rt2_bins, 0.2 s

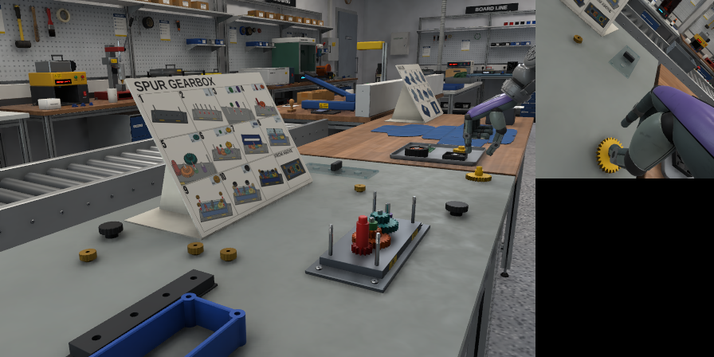R 731 -378 930, 0 1 -100, 94 34 0, 13, tips 15 25 122, 15 70 123, 6 36 87, -9 31 79, -18 32 70. Base. Camera 218 649 1137, 77 -59 -25, -61 -79 -2

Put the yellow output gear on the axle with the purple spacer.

0 131 113 117 126 128 128 219 128 128 128 128 128 128 128 128 128 128 128 128 128 128 128 128 128 128
